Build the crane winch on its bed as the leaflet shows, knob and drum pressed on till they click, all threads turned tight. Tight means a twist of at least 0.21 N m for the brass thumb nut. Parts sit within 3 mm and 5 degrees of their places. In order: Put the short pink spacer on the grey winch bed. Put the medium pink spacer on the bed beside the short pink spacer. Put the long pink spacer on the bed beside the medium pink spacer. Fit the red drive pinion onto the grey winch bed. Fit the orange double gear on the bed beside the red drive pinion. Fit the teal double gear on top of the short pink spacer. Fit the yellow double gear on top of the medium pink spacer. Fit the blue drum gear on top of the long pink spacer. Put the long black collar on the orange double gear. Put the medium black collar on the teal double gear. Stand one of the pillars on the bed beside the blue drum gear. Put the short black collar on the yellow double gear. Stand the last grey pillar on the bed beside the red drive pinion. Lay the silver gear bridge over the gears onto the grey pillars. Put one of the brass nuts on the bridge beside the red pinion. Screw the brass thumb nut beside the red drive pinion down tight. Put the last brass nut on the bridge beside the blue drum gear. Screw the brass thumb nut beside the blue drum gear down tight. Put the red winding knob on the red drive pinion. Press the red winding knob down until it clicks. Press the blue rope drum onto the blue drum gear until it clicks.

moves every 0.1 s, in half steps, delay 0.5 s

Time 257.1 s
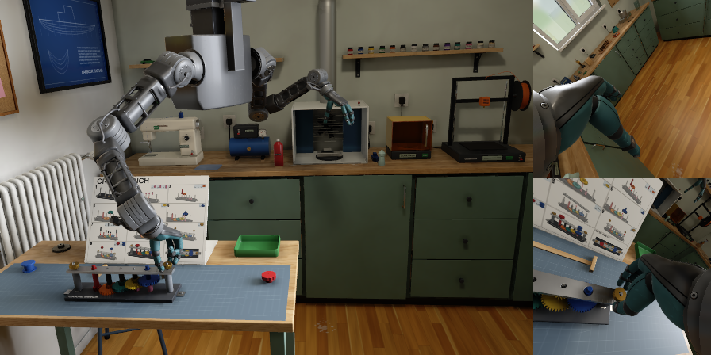C516 R425636525501600500513500599033t515523625i524571626m506570625r490541566e383551567 L577573724501600500419501558096t515512623i521394624m504394625r487393622e489563782

Rt500502500i500497500m500499500
R500500500500502500500t500505500i500494500m500495500
R500500500500504500500t500505500i500493500
R500500500500506500500t500505500m500495500
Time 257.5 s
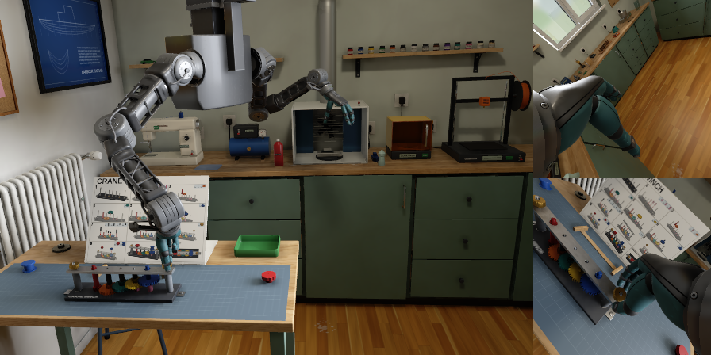C516 R425636525501600500474500597033t515523625i524571626m506570625r490541566e387550564 L577573724501600500419501558096t515512623i521394624m504394625r487393622e489563782

R500500500500506500500t500503499i499497499m500499499
R500500500500532500500t501513496i499493497m500495498r500500498
R500500500500574500500t502519494i498490497m500493497r500500497
R499500501500602500500t503521494i498489497m500492497r500500497
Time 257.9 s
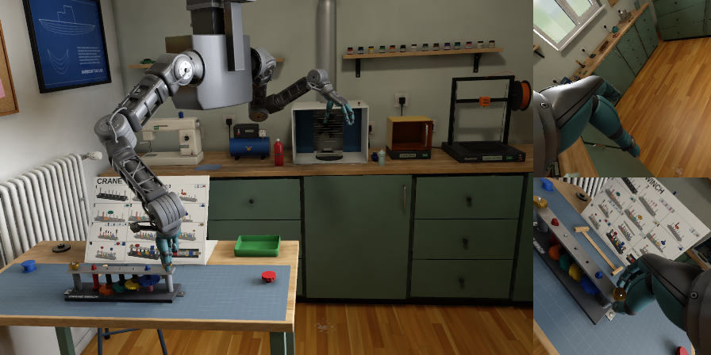C516 R425636525500600500476500597025t515527625i524566626m506567625r490541566e387550564 L577573724501600500419501558096t515512623i521394624m504394625r487393622e489563782

R499500501499612499500t503521493i498488496m500492496r500500497
R501500501499612499500t504524491i498487495m500491496r500500497
R501500501500612500500t504525491i498486495m500490496r500500497
R501500501500612500500t504528489i498485495m500488496r500500497
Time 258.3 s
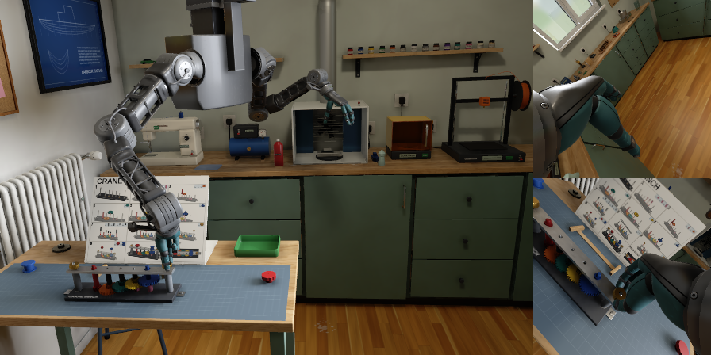C516 R425636525500600500503500600021t514529624i524564625m506564625r490541564e385551566 L577573724501600500419501558096t515512623i521394624m504394625r487393622e489563782

R500500503499612499500t504527490r500501497
R500500503499612499500t504526490i497486496m499489496
R500500503497612500500t504524491i497487496m499490496r500501498
R501500501497608500500t504521493i497489497m499491497r500501499e483526604
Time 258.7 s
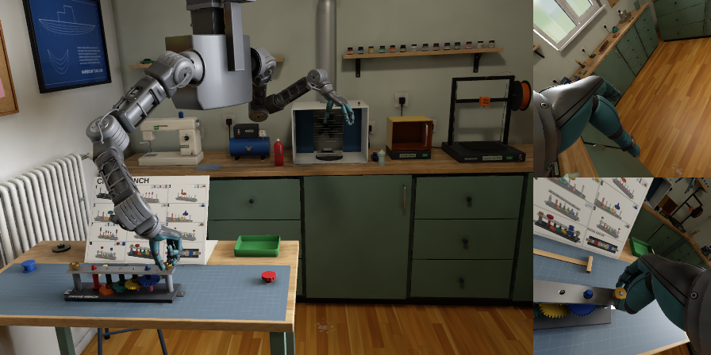C516 R424636525500600500568500573019t514529624i524564625m506564624r490541561e373553578 L577573724501600500419501558096t515512623i521394624m504394625r487393622e489563782

R501500501499600499500t504518494m500492497e504538601
R501500501499584499500t503516496i498490497m500493498r500501499
R503498500497548500500t503515496m500494498
Rt502514496
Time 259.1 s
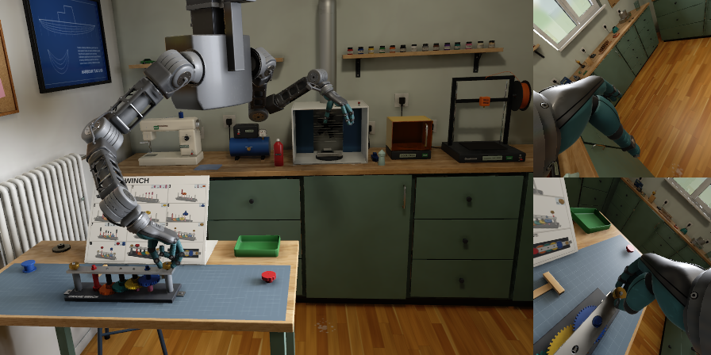C516 R424636525499600501600501498019t514530624i524564625m506564625r490542557e364556599 L577573724501600500419501558096t515512623i521394624m504394625r487393622e489563782

Rt502513496i499491497m500495498
Rt502509498i499493498m501497499
hold
Rt502510497
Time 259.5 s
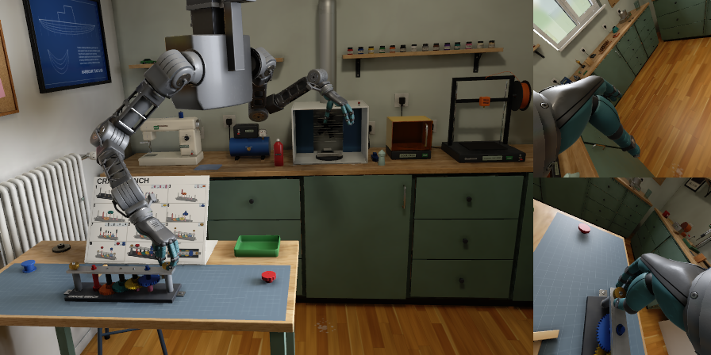C516 R424636525501600501577500436020t515529624i524564626m506564625r490543556e365563615 L577573724501600500419501558096t515512623i521394624m504394625r487393622e489563782

R501500501t502511497
hold
Rt502513497i499493498m500496498
Rt502516496i498491498m500494498
Rt503518495i498490497m499493497
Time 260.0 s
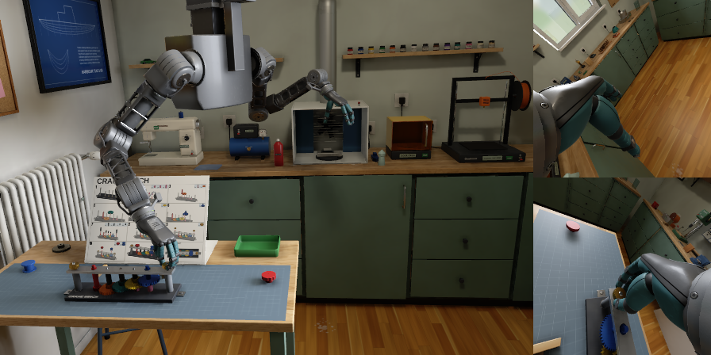C516 R424636525500600500576500435020t515529624i524564626m506564625r490543556e365563615 L577573724501600500419501558096t515512623i521394624m504394625r487393622e489563782

Rt503517495
R501500501500498500500t501508498i499496499m500497499
R501500501500492500500t500499500i500501500m501501500
R501500501500464500500t500497500i500503500m501503500
R501500501501430501500t500496500i500505500m500505500e487470434
R499500499501406501500t501495500i500506500m500506500r500499503
R501500499501394499500t501497500r500497506
R500500497501390499500m500502500r500497507
R500498497500388500500r500499506
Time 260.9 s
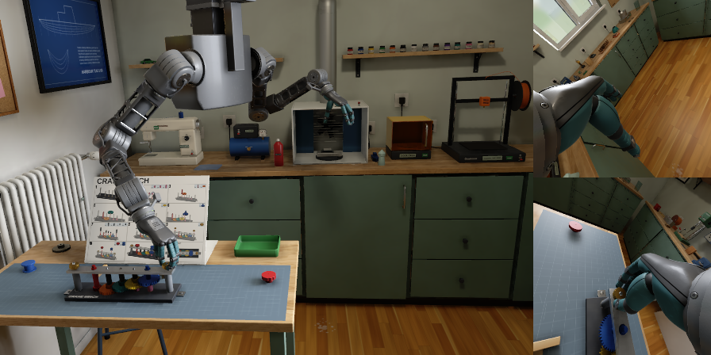C516 R424636525500600500587500450025t514526624i524566626m506567625r490543556e364561612 L577573724501600500419501558096t515512623i521394624m504394625r487393622e489563782

R499498499501388501500r500500504
R499500499501388501500r500500503
R499500499501388501500
R500500500501388501500
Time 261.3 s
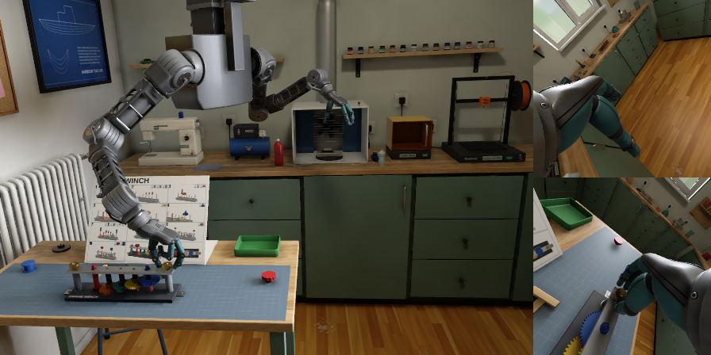C516 R425637525500600500599500515033t515523624i524571626m506571625r490540561e366556593 L577573724501600500419501558096t515512623i521394624m504394625r487393622e489562782

R500500500500388503500
R500500500500388503500
R500500500501408504500
R500500500501452501500
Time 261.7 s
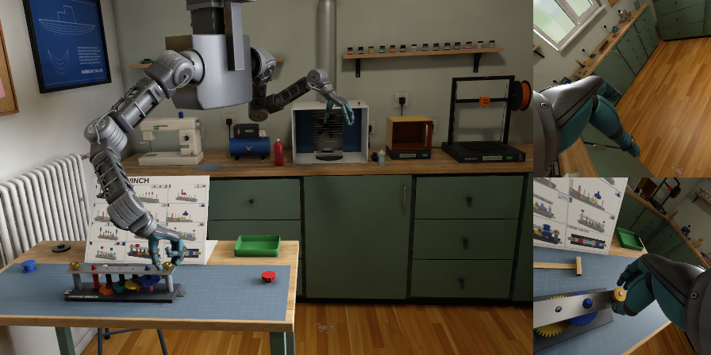C516 R425636525501600499555500583034t515523624i524571626m506571625r490540566e377552574 L577573724501600500419501558096t515512623i521394624m504394625r487393622e489562782

hold
hold
hold
Rt500505500i500494500m500496500
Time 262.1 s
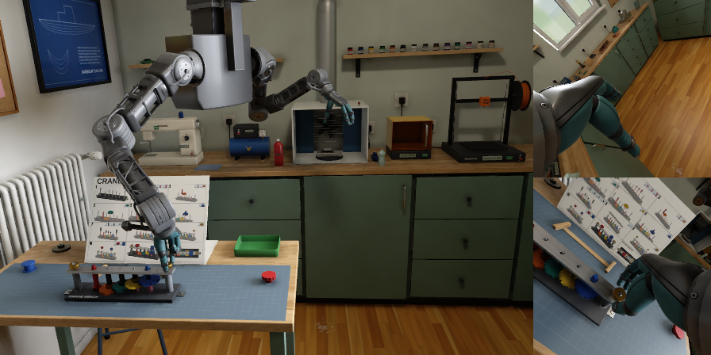C516 R425636525500600500477500597034t515523624i524571626m506571625r490540566e386550565 L577573724501600500419501558096t515512623i521394624m504394625r487393622e489562782

R501500499500504500500
Rt500505500i500493499m500496500
R500500500500512500500t500504500m500496500
R499500501499550501500t499499500i500499500m500496500
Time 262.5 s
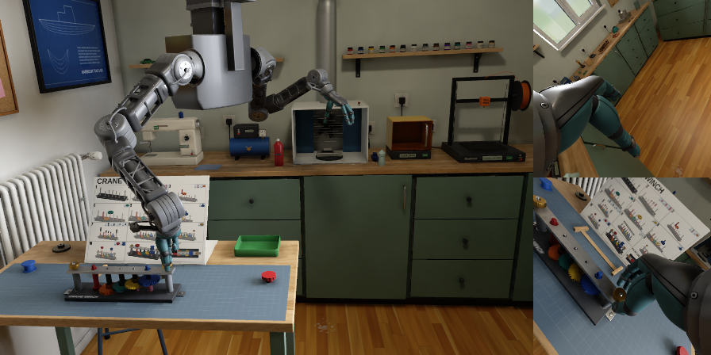C516 R425636525500600500475500597033t515523624i524571626m506571625r490540566e387550564 L577573724501600500419501558096t515512623i521394624m504394625r487393622e489562782

R497500500499590501500t500507498i499496499m500498499
R497500500500608500500t502520494i498490497m500494497r500501498
R500500500500610497500t504531488i497484494m499488494r500500497
R501500501499610499500t505531487i497484494m499487494r500500497
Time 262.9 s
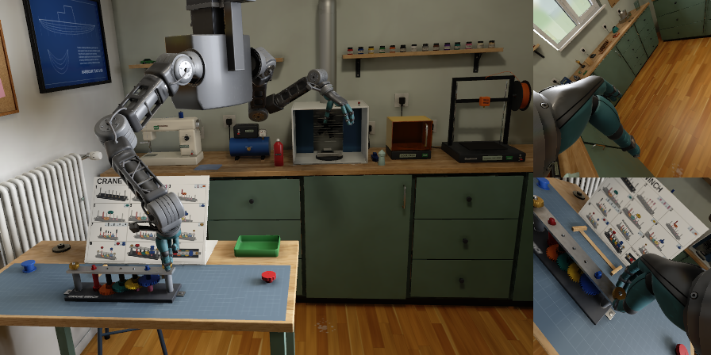C516 R425636525500600500480500598024t515527625i524565625m506566625r490540566e387550565 L577573724501600500419501558096t515512623i521394624m504394625r487393622e489562782

R501500501499612499500t505531487i497483494m500487494r500500497
R503500503499612499500t505530488m500488495r500500497
R503500503499612499500t505528489i498484495r500500497
R501500501499612499500t505527490i498486495m500489496r500500497e456512598
